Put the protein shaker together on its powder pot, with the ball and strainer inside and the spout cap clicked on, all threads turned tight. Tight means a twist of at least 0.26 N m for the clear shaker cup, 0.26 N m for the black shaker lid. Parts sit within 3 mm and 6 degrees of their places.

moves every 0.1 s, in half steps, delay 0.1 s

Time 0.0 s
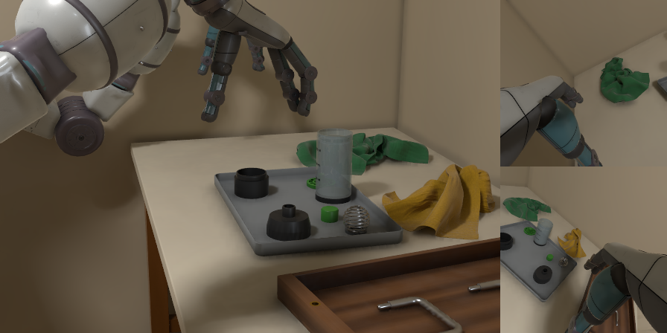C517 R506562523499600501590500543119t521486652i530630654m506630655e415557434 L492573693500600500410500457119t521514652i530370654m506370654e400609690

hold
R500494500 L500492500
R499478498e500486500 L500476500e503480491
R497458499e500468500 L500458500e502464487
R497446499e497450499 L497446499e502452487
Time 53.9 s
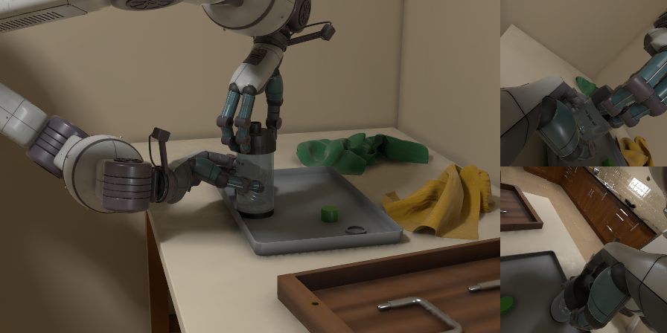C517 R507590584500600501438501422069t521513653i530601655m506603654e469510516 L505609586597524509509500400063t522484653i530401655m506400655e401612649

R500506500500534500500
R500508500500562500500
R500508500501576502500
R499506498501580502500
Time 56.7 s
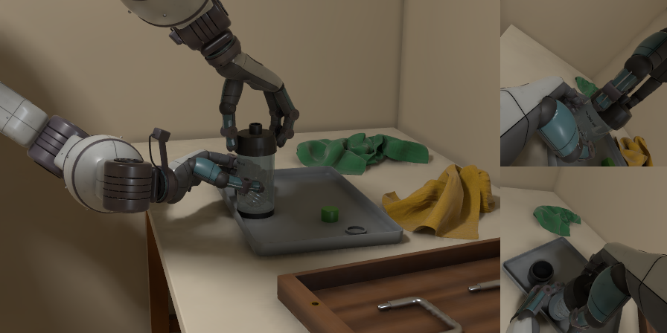C517 R506590585499600500595501531069t523513653i531601655m506602655e445482481 L505609585597523509509501400063t521484653i530402655m507400654e401612649

R505506503499570498500
R504506501497554497500
R503506497497550499500
R503504497499548498500
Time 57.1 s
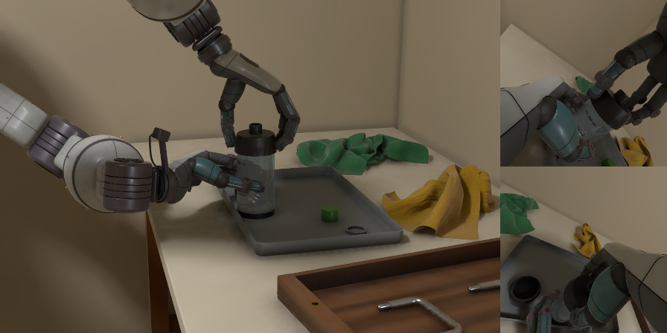C517 R507590586499600500600501493069t521512653i531601655m506602655e448479491 L505609586597524509509500400063t522484653i530402655m506400654e401612649

R503506497499548498500
R503506497497548499500 Lt504463492m499512498
R503506497497548499500t506537494i498478497
R503506497497546499500
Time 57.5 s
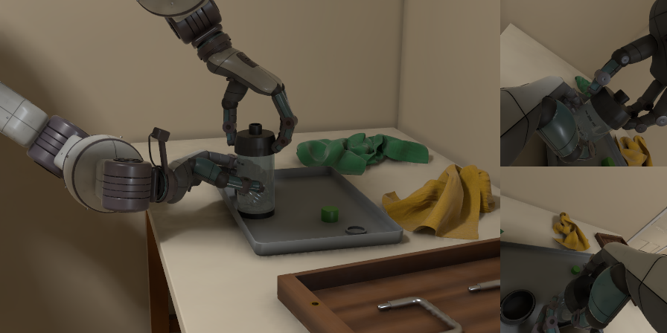C517 R507590585499600501592501461069t518512653i531600655m506602655e451476501 L505609586597523508508500400063t521484653i530402655m506400655e401612650

R501506496497536499500
R500500500500486500500t509537494 L502500499500500500500
hold
hold
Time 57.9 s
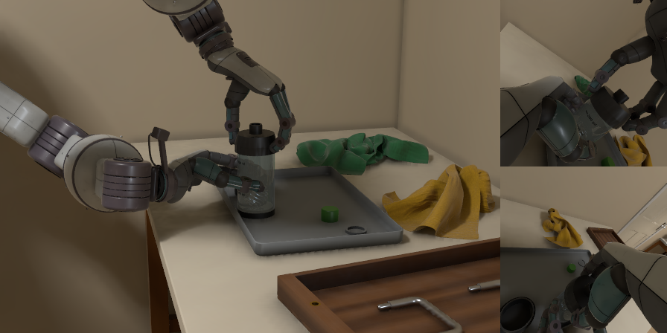C517 R507590586499600501590501456069t522512653i530601655m506602655e453476505 L505609586597523507507500400063t522484653i530402655m505400655e400612650

L499500498
hold
hold
Rt501521498i499488499m501493499e504510492
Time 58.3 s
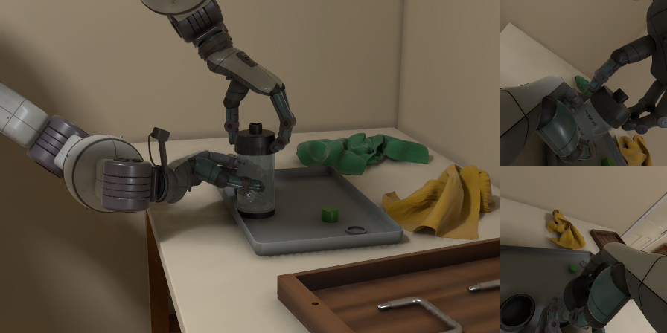C517 R507590586499600501590501456069t523512653i530600655m506601655e452476504 L505609586597523507508500400063t523484653i529401655m505400655e401612650

R500502500500498500500t500502500i500499500m500499500e506518485
Rt500499500i500501500m500501500e506522481
R500500500500496500500e506522481
R500498500t501500500i500501500m500501500e506524479
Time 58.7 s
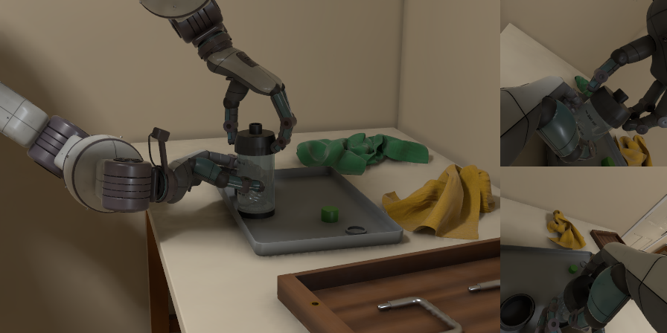C517 R507590586499600501591501457073t522510653i530602655m505603655e453479502 L505609586597524508508500400063t522484653i529401655m505400655e401612650

R500494500500496500500m500501500e504520480
R500480500t500496500i500504500m500505500e501518477
R500458500502500499500t499494500i500507500m500507500e492504477
R500430500500498500500t498496500i500506500m500505500e479482475
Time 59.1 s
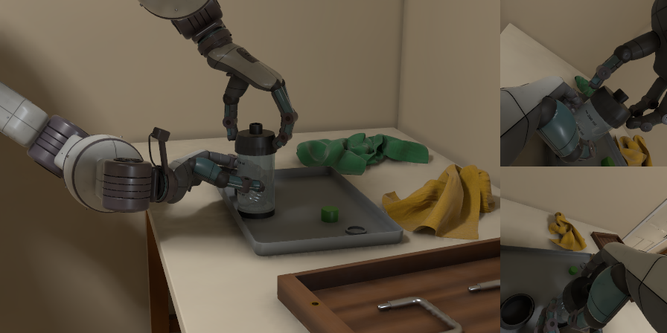C517 R507586585499600501591501459081t523506654i530607655m505608655e453483496 L505609585597524508508500400063t523484653i529401655m505400655e401612650

R504410499500488500500t499500500i500503500e470474468
R530424490500464500500
R563454481500442500500
R592484472501430502500
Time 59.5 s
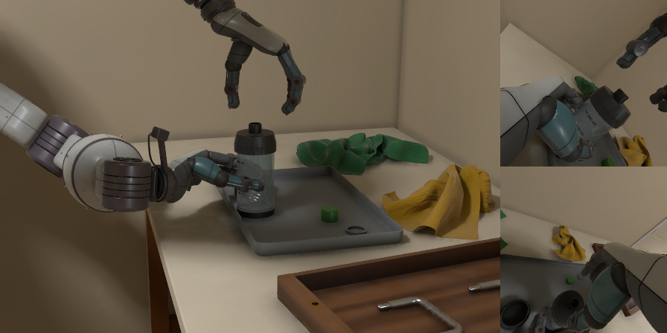C517 R513571584499600500598501482083t522506653i530609655m505610655e448482486 L505609586597523508508500400063t522484653i529401655m505400655e400612650

R601504469500426500500t499501500
R587534471500424500500
R566562478501424497500
R548582486503430497500
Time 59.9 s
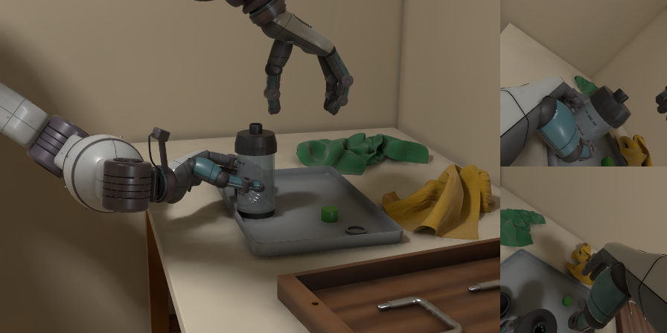C517 R531576579499600499594502535083t521506653i530609655m505610655e447493476 L505609585597524508508500400063t522484653i529401655m505400655e400612650

R536592488504434499500e517572482
R527594491502438499500e520570491 Lt502463492m501512497
R525588492502444499500e522572497
R522582495502448499500
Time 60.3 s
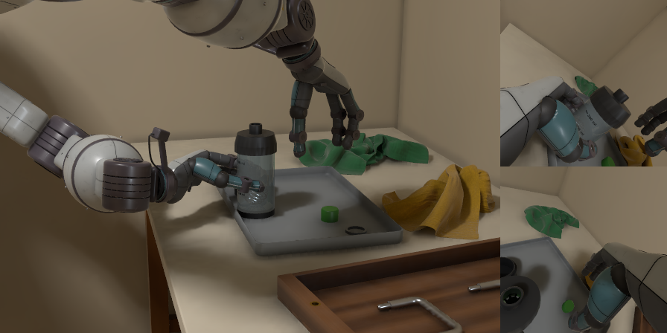C517 R536592577500600499573501568083t521507653i530609655m505610655e450503474 L505609585597524508508500400063t522484653i529402655m506400655e400612650

R520576496502454499500
R516566497502460499500
R509540497503474501500
hold
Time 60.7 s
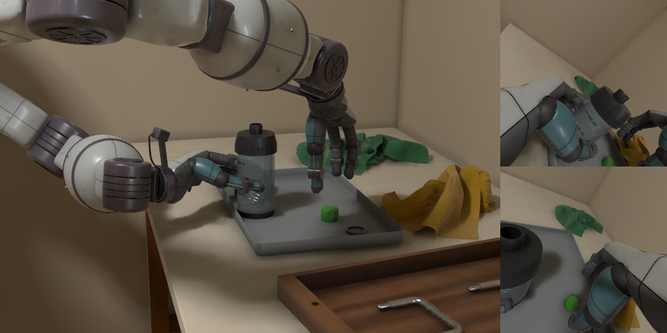C517 R540607575500600500547500588083t521507653i530609655m505610655e455518476 L505609585597524508508500400063t522484653i530402655m506400655e401612650

hold
hold
R497516499499500498500m500499500
R497534497t500504500i500497500m500495500
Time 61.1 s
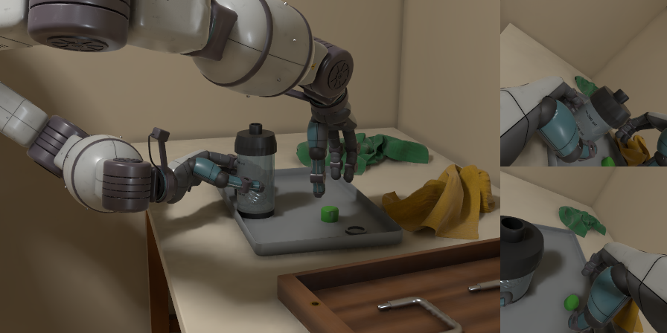C517 R540607575500600500546500589083t521507653i530609655m505610655e455519476 L505609586597523508508500400063t522484653i530402655m506400655e400612650

R497552497500498500500t500507500i500493500m500492500
R499556498t500510500i500490500m500490500
R499552498t500510500i500489500m500489500
R500536500t500509500i500496500m500495500
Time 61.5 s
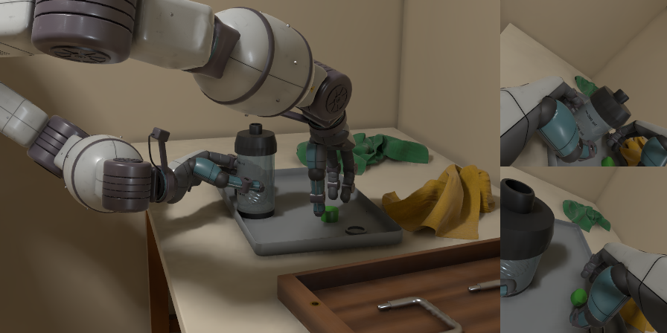C517 R540617575500600500546500589066t521515654i530601655m506600655e456522476 L505609585597524508508500400063t522484653i530402655m506400655e400612650

R498518501t500502500i500496500m500496500
Rt500502500i500497500
R500500500m500498499
Rt501510499i500492499m500496499
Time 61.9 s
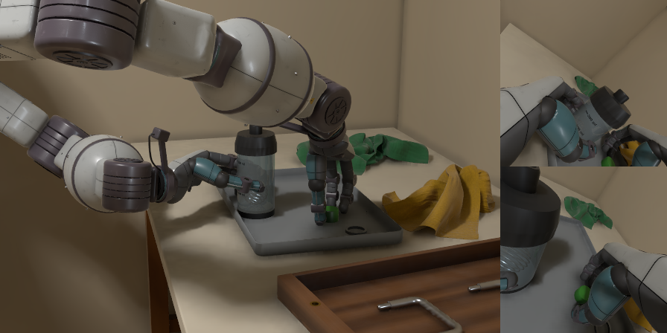C517 R540621575500600500546500589054t521520654i530595655m506594655e457524477 L505609586597523508508500400063t522484653i530402655m506400655e401612650

Rt500502500i500498500m500498500
Rt500503500i500496500m500496501
Rt499503500i500495500m500496500
Rm500495500
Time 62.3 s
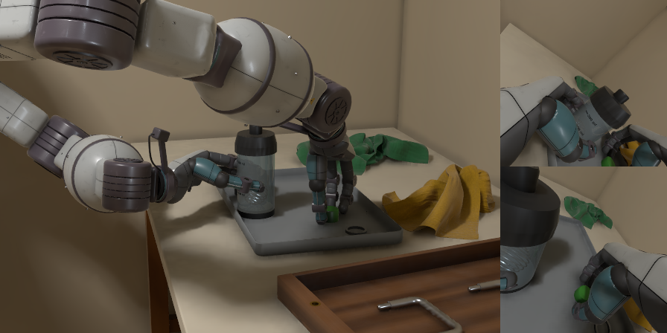C517 R540621575500600500546500589046t522525653i530590655m506591655e457524477 L505609586597523508508500400063t522484653i530402655m506400655e400612650

Rt500504500i500494500m500495500 Lt501464492
Rt500504500i500495500m500495500
Rt500504500i500495500m500495500
Rt500504500i500495500m500495500
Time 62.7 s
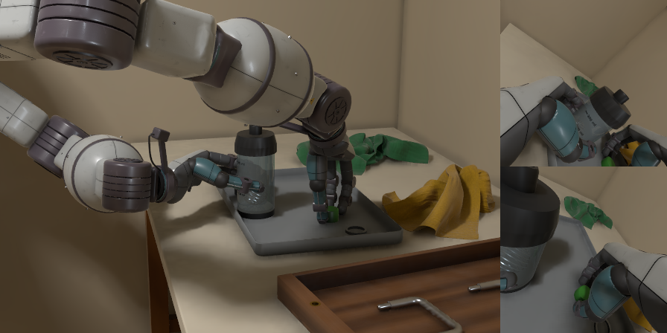C517 R540621575500600500546500589032t521530653i530582655m506584654e457524477 L505609586597523508508500400063t521484653i530402655m506400655e400612650

Rt500505500i500495500m500495500
Rt500505500i500495500m500495500
Rt500499500i500499500m500495500
Rt500499500m500498500
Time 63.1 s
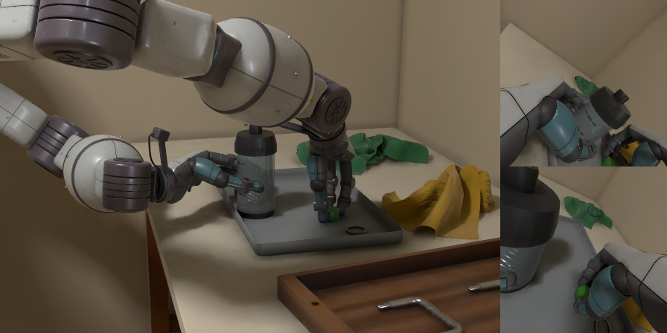C517 R540621575500600500546500589025t521533654i530578655m506578655e457524477 L505609586597523508508500400063t521484653i530402655m506400655e400612650

Rt501514496i500491497m500497498
Rt502528492i499483495m501494497
R500498500i499484495
R500478500t502524493m500493497
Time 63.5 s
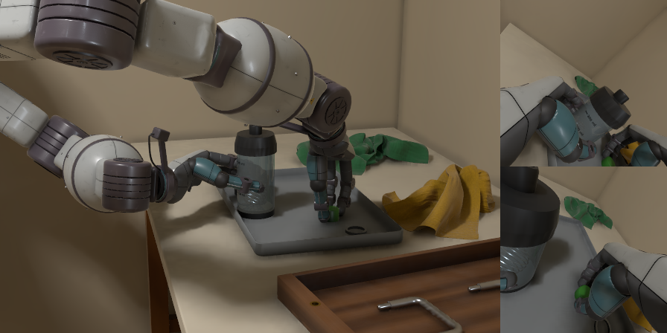C517 R540621575500600500546500589022t521535653i530577655m506578654e457524477 L505609586597523508508500400063t521484653i530402655m506400655e400612650

R496452501500498500500t503524493i500483494m500492497
R487422504498492501500
R473402509496484501500t503525492
R464392512494476502500t503527491i499482493m501491496
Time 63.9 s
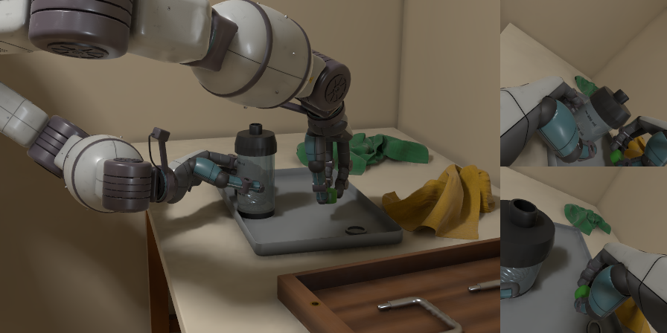C517 R538609575500600499542501591021t521535653i531577655m505578654e456521476 L505609586597523508508500400063t521484653i530402655m506400655e400612650

R459392516492470503500t504530490i498480492m501490496
R455392517491470505500t504533488i498478491
R453394518491468505500
R444400521491462503500
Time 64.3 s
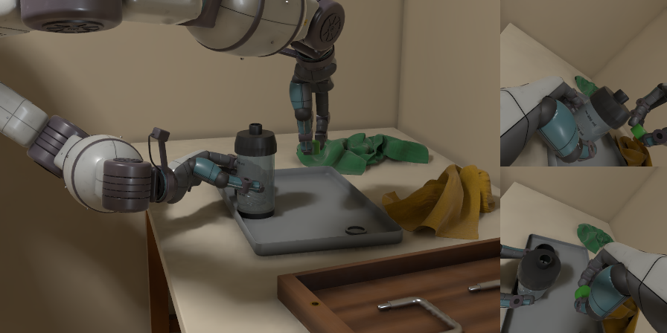C517 R529587578500600494523506597021t521536653i529577654m506577654e453513474 L505609586597523508508500400063t521484653i530402655m506400655e400612650

R432412524488456502500
R415440530484444501500 Lt503464492
R406474533482438502500
R423506528486450502500
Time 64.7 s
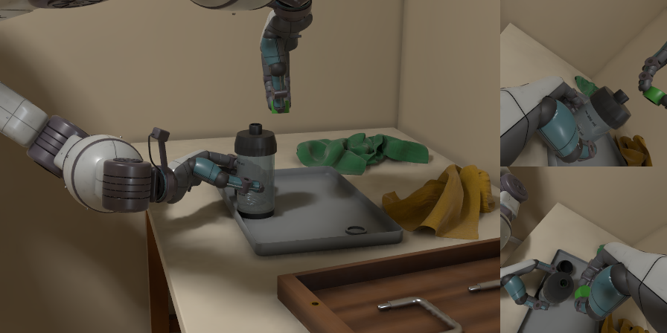C517 R514572583504599486489515598021t521536653i529577654m506577654e453506476 L505609585597523508508500400063t521484653i530402655m506400655e400612650

R449524519492468503500
R477522508496484501500e509512510
R492510503
hold
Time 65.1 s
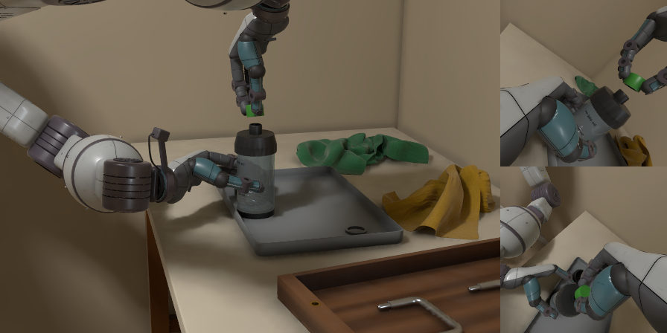C517 R505575586507598481469520593021t521536653i529577654m506577654e455506480 L505609585597523508508500400063t521484653i530402655m506400655e400612650

hold
hold
hold
R500504500499500503500
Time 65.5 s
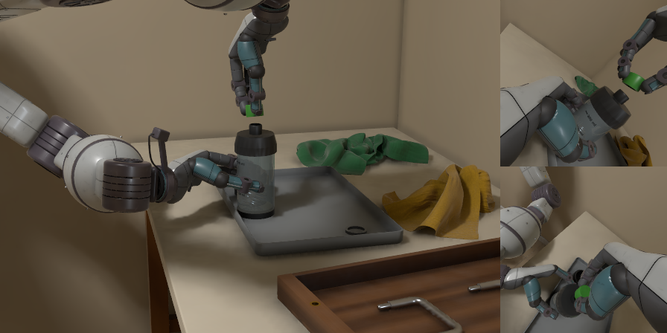C517 R505575586507598481469520593021t521536653i529577654m506577654e455506480 L505609586597523508508500400063t521484653i530402655m506400655e400612650

R501510502499498503500
R501516502
R500518500
R499516498
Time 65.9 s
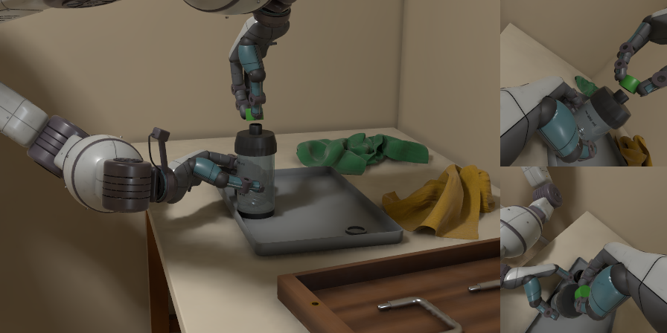C517 R505577586506598481468520593021t521536653i529577654m506577654e456507481 L505609586597523508508500400063t521484653i530402655m506400655e400612650

hold
R502502499
R503500497
R502500493
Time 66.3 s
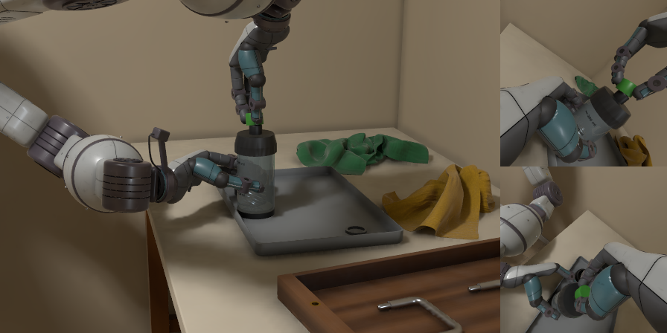C517 R505579586506598481468520593021t521536653i529577654m506577654e456507481 L505609586597523508508500400063t521484653i530402655m506400655e400612650

R501500491
R502500493
R504500492
R504500492505500503500
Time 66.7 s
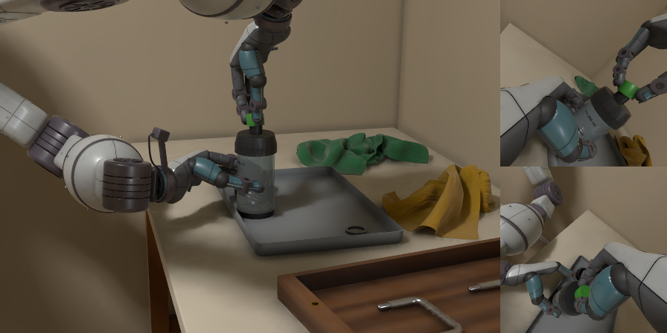C517 R506579584506598481468520593021t521536653i529577654m506577654e455508480 L505609585597523508508500400063t521484653i530402655m506400655e400612650

R503502491515500506500
R503506491524500509500
R503506491527500510500
R503508495521500508500
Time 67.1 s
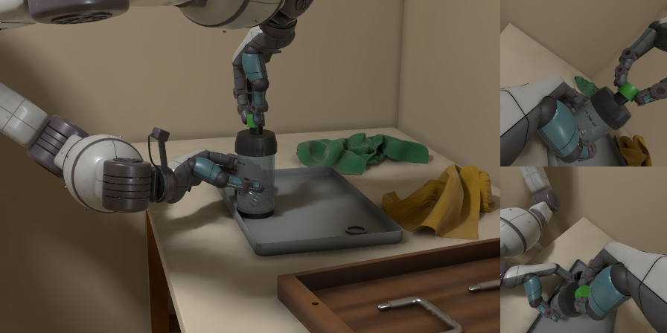C517 R506579584501600493467507594021t521536653i529577654m506578654e454511476 L505609585597523508508500400063t521484653i530402655m506400655e401612650

R501508502
R499508504 Lt504464492m500513497
hold
hold
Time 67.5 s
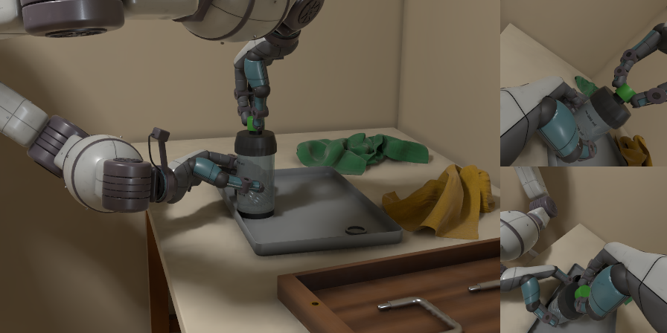C517 R506580584499600500467500595021t521536653i529577654m506577654e453515473 L505609586597523508508500400063t522484653i530402655m506400655e400612650

hold
R500508500
R500516500
R500522500
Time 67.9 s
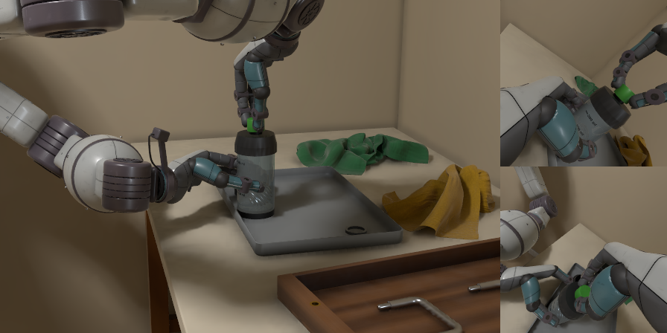C517 R506581584499600500467500595021t521536653i529577654m506577654e453515473 L505609585597523508508500400063t522484653i530402655m506400655e400612650

R500522500
R500526500
R502532499
R502532499
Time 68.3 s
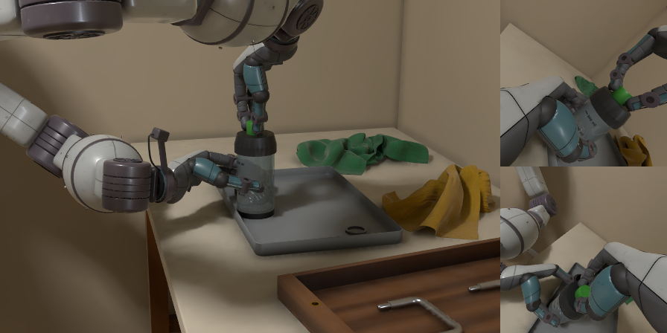C517 R506583584500600500468500595021t521535653i529576654m506577653e453516473 L505609585597523508508500400063t522484653i529401655m506400655e400612650

R502528499
R502520499
R502510499
R502504499
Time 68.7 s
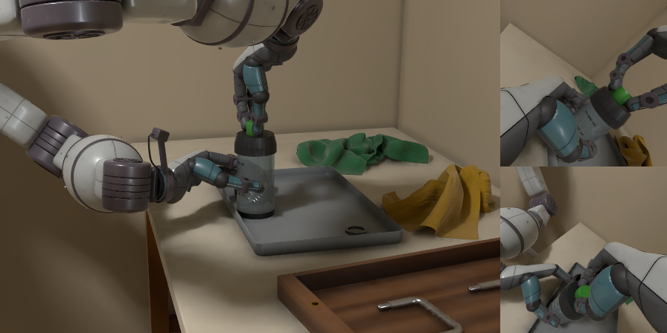C517 R506583584499600500468500595021t521535653i529576654m506576653e453516473 L505609586597523508508500400063t522484653i529402655m506400655e400612650

R502500499
hold
R500500500
hold
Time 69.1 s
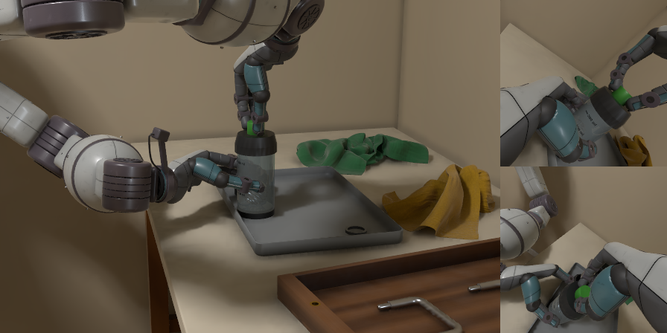C517 R506582584499600500467500595021t521535653i529576654m506577654e453516473 L505609586597523508508500400063t522484653i530402655m506400655e400612650

hold
R499500498500494500500t502517495i500489496m500495498
R499500498500486500500t501500500i500499500m500499500
R502498499500476500500t500499500i500501500m500501500
R502498499500466500500
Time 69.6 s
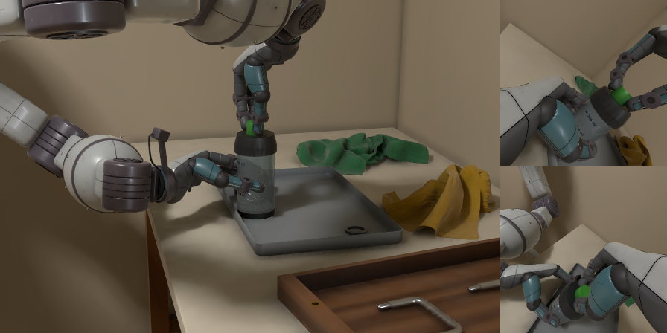C517 R506582584499600500463500593023t522534653i529577654m505577654e454516474 L505609585597523508508500400063t522484653i530402655m506400655e400612650

R500498500500460500500t499500500m500501500
R500496500500460500500t499499500i500500499m500501500
R500498500497460499500t499496500i500504500m500505500
R500498500497460499500t499493499i500510500m501510500
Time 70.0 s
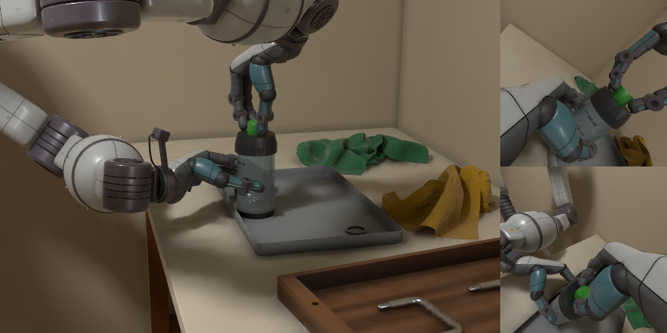C517 R506582584499600501438499578027t522532653i529579654m505579654e458516482 L505609586597523508508500400063t522484653i530402655m506400655e401612650

R503500501500460500500t499491499i500512500m501513500
R502500499500462500500t500491500i500512500m500512500
R500502500498462501500t500491500i500511500m500511500
R500500500498462501500t500490500i500511500m500510500
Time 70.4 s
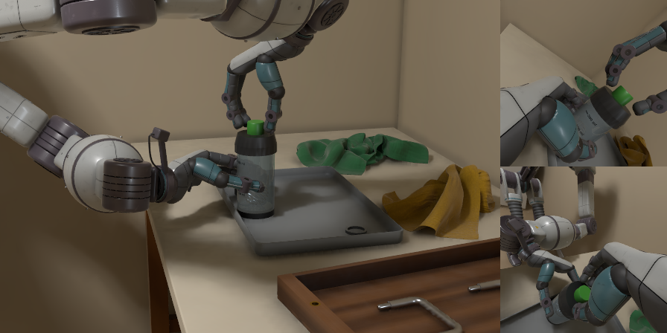C517 R506582584500600501420499560049t521523653i529591654m506592654e461516487 L505609586597523508508500400063t522484653i530402655m506400655e400612650

R501500502498460501500t500489500i501511500m500510500
R503502501499460498500t500489500i500511500m500510500
R500514500499460498500t500490500i500510500m500510500e516508535
R500526500498462501500e516514535
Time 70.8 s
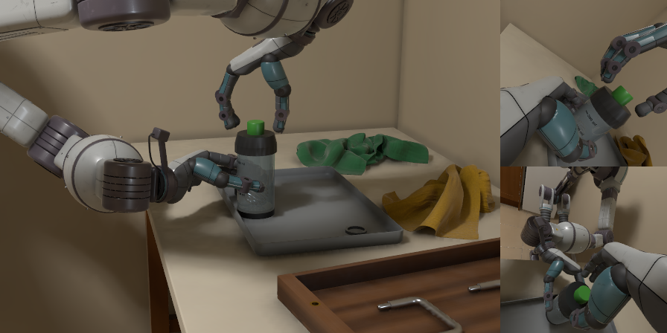C517 R506582584500600501405500532078t521509653i530607654m506607654e465516497 L505609586597523508508500400063t522484653i530402655m506400655e401612650

R500534500498462501500e516514537
R502534499498460501500e513514534
R500532500498460501500e511508532
R500522500500464500500e509502528
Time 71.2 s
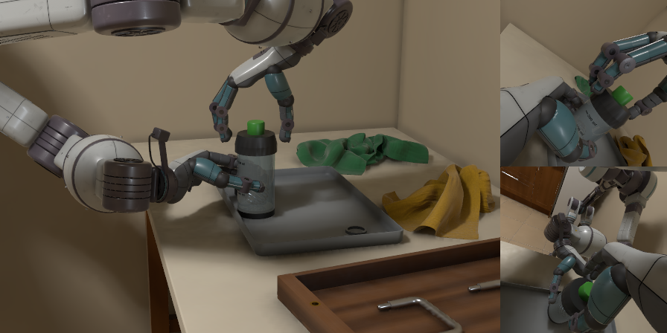C517 R506589583499600501400499503087t521504653i530612654m506612654e468519504 L505609585597523508508500400063t522484653i530402655m506400655e401612650

R501510502499478498500e506502517
R500504500e502500506
Re501498502
R500498500500500500500
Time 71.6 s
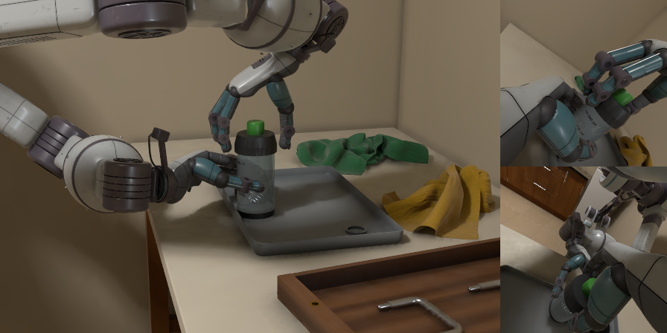C517 R507591583500600500400500490087t521504653i530612654m506612654e469519506 L505609586597523508508500400063t522484653i530402655m506400655e401612650

Rt500504500i500497500m500498500 Lt502472495i500517497m500509498
Rt500508500i500493500m500495500 Lt500490499i500506499m500503499
Rt500510500i500490500m500491500 Lt500501500i500499500m500499500
Rt500511500i500489500m500490500
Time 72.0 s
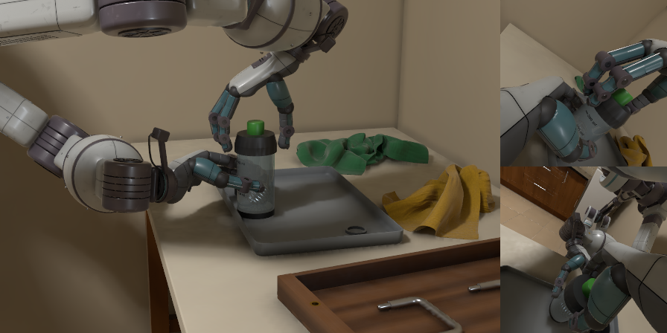C517 R507591583500600500400500490078t521509653i530607654m506608654e469519506 L505609586597523508508500400064t522485653i530401655m506400654e400612650

Rt500499500i500489500m500489500 Li500499500
Rt500501500i500499500m500501500 Lt501500500m500499500
Rt501515500i500493500m500499500 Lt500502500i500497500m500497500
Rt502531497i500487499m500496499 Lt500506500i500494500m500493500
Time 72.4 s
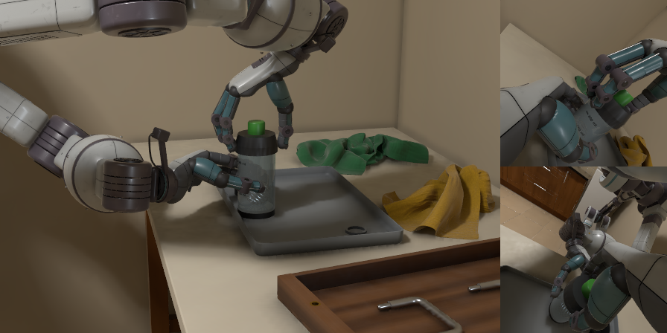C517 R506591583500600500400500490073t521508653i530601654m506601654e469519506 L505609586597523508508500400068t522487653i530399655m506398655e400612650

Rt503538494i500478497m500490498 Lt499508500i500491500m500491500
Rm500489498 Lt499508500i500491500m500490500
Rt502536494i499475497m500487498 Lt500507500i500492500m500491500
Lm500495500
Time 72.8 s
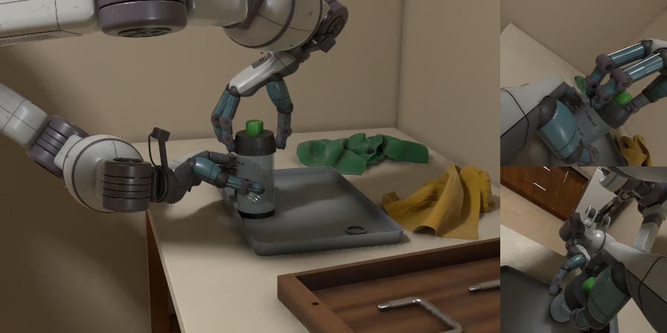C517 R507591583500600500400500490069t521513653i530603655m506603654e469519506 L505609586597524508508500400084t521494653i530390655m506389655e400612650

Lm500499500
Lm500502500
R500498500 L498500501
R501482497 L483496499m500501500
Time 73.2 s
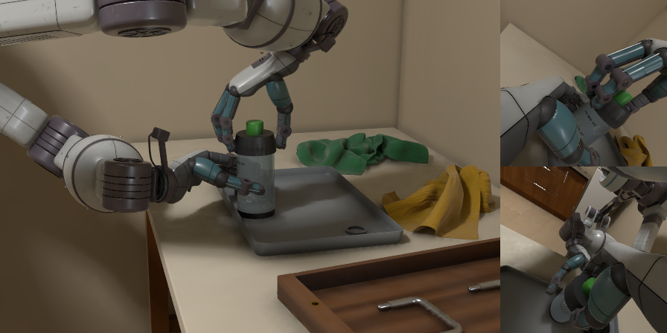C517 R507591583500600500400500490069t521513653i530602655m505602654e469519506 L505609586597524508508500400093t522499653i530386655m506385655e400612650

R505464496499500498500 L465490497e482522502
R518466492500500494500 L446474495501502502500e473532501
R527476493501498489500 L439460499500502506500e480522509
R510468524 L458450520499506515500e495500529
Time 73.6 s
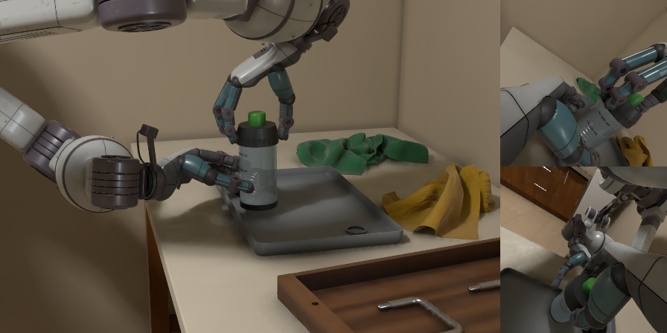C517 R509586582503600500401503490069t521513653i530602655m505602654e468516505 L497605585597525507507500400093t522499653i530385655m506386655e396617651

R486450561501500496500 L485454545499510523500e502486550
R471440585499500496500 L499474574499512528500e481502559
R466438587499500496500 L499498593499510528500e449538549
R467438585499500496500 L498514597501510527500e437548546
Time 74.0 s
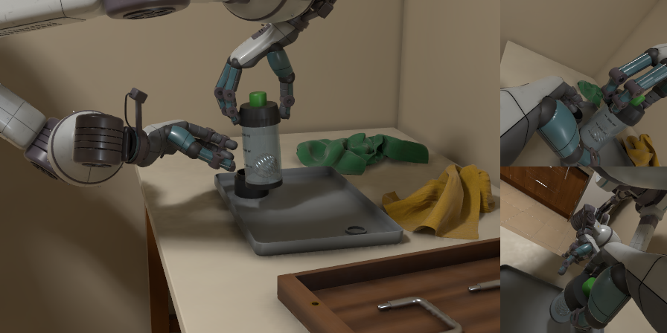C517 R507576594506600500401506489069t521513653i530602655m505602654e469510514 L493599595591541500500500400093t522499653i530385655m506386655e392618661

R469440578501500497500 L499516593502510525500e451526556
R474452563501500497500 L500512576502508518500e471504558
R482466548 L500508557502506514500e484496547
R492480526 L499504530501504508500
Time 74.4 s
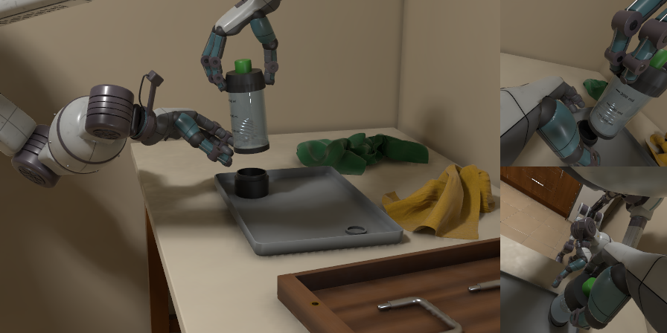C517 R501565609509600500401509489069t521513653i530602655m505602654e469505524 L492603612583555494493500400093t522499653i530385655m506386655e384622672

hold
R499500498
L501500497
hold
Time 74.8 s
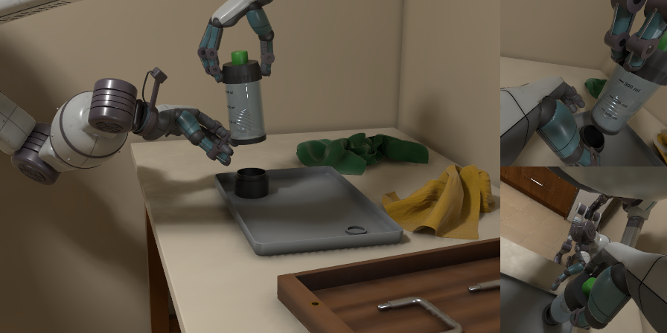C517 R500563612509600500401509489069t521513653i530602655m505602654e469504525 L492603615582558493492500400093t522499653i530385655m506386655e384621673

hold
R499498503 L501500502
hold
hold
